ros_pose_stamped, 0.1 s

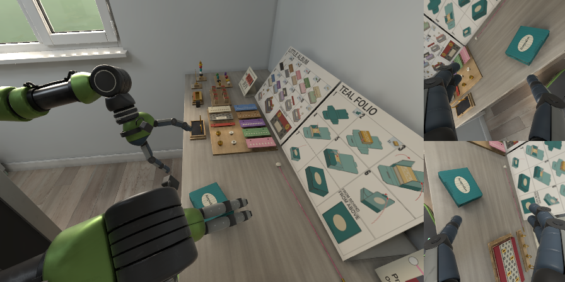R 363 -132 962, 67 34 -66, 74 -34 58, 118, tips 0 -68 146, 12 67 147, -12 67 147. L 333 117 960, 72 -18 -67, -65 -50 -57, 117, tips 0 68 146, 12 -66 147, -12 -66 147. Base. Camera 295 -342 1346, 24 74 -63, 94 -33 -3
right_pose: {position: {x: 0.3633, y: -0.1318, z: 0.9616}, orientation: {x: 0.712, y: 0.569, z: 0.402, w: 0.086}}
right_gripper: {position: 0.1179}
right_thumb: {thumb_x: 0.0000, thumb_y: -0.0679, thumb_z: 0.1463}
right_index: {index_x: 0.0115, index_y: 0.0670, index_z: 0.1472}
right_middle: {middle_x: -0.0115, middle_y: 0.0673, middle_z: 0.1471}
left_pose: {position: {x: 0.3332, y: 0.1166, z: 0.9596}, orientation: {x: -0.773, y: 0.486, z: -0.388, w: 0.127}}
left_gripper: {position: 0.1171}
left_thumb: {thumb_x: 0.0000, thumb_y: 0.0679, thumb_z: 0.1462}
left_index: {index_x: 0.0115, index_y: -0.0664, index_z: 0.1472}
left_middle: {middle_x: -0.0115, middle_y: -0.0663, middle_z: 0.1474}
base: {forward: 0.0000, left: 0.0000, turn_left: 0.000}

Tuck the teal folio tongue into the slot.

right_pose: {position: {x: 0.3613, y: -0.1338, z: 0.9638}, orientation: {x: 0.723, y: 0.555, z: 0.403, w: 0.079}}
right_gripper: {position: 0.1261}
right_thumb: {thumb_x: 0.0000, thumb_y: -0.0746, thumb_z: 0.1460}
right_index: {index_x: 0.0115, index_y: 0.0734, index_z: 0.1469}
right_middle: {middle_x: -0.0115, middle_y: 0.0738, middle_z: 0.1469}
left_pose: {position: {x: 0.3313, y: 0.1185, z: 0.9612}, orientation: {x: -0.784, y: 0.467, z: -0.390, w: 0.122}}
left_gripper: {position: 0.1261}
left_thumb: {thumb_x: 0.0000, thumb_y: 0.0747, thumb_z: 0.1452}
left_index: {index_x: 0.0115, index_y: -0.0738, index_z: 0.1463}
left_middle: {middle_x: -0.0115, middle_y: -0.0737, middle_z: 0.1465}
base: {forward: -0.0001, left: 0.0000, turn_left: 0.000}
